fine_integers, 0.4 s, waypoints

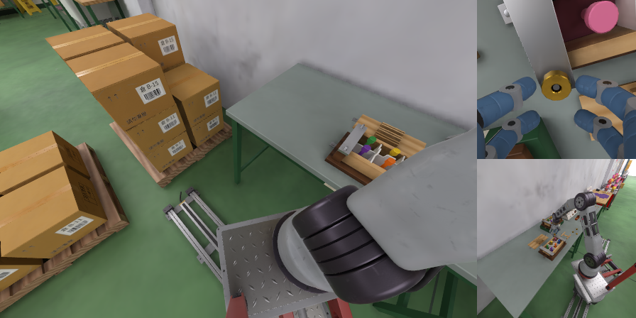R 420 -536 99, 4 -11 -99, 95 31 0, 35, tips 18 -26 146, 18 26 147, -18 25 146, -18 -25 146. Base. Camera 292 175 520, 54 -12 -83, -21 -98 0
42016,-53645,9881,17905,24561,-1037,3548,1824,-2597,14647,1842,2551,14673,-1842,2516,14640,-1842,-2490,14639,0,0,0

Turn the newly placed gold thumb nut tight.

43068,-52730,9878,6016,29627,-327,3525,1825,-2610,14634,1842,2591,14668,-1842,2546,14648,-1842,-2459,14588,52,18,1
